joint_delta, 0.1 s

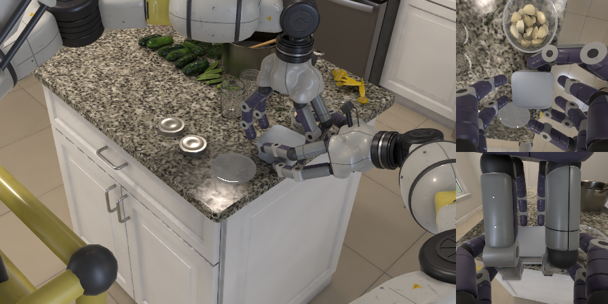R joints 99 22 -120 63 4 57 172, 854 17 961, -11 91 -39, 99 11 0, 130, tips 29 -78 234, 29 78 234, -29 57 235, -29 -57 236. L joints 105 6 -103 56 -71 89 -35, 853 39 965, 0 0 -100, 11 -99 0, 124, tips 29 75 235, 29 -75 235, -29 -74 235, -29 74 235. Torso joints 556. Camera -31 -561 1783, 58 51 -64, 69 -73 4

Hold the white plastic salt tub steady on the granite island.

R500500500500500499500501i500500500m500488499r500511499 L499500500501499499500492t500496500i500504500m500505500r500495500
